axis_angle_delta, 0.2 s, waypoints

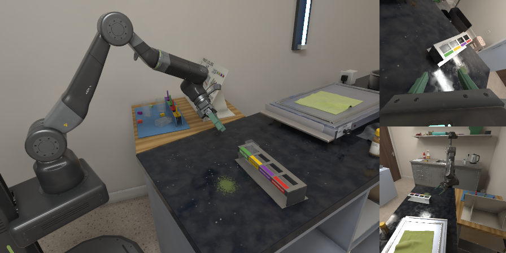R 625 -269 921, 0 -75 -66, -71 -46 53, 74. Base. Camera 4 -862 1366, 55 70 -45, 76 -64 -8

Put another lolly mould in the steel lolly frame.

position: -0.4 2.9 -0.2; rotation: -0.18 0.52 0.84 17.5
base: 0.0 0.0 0.0
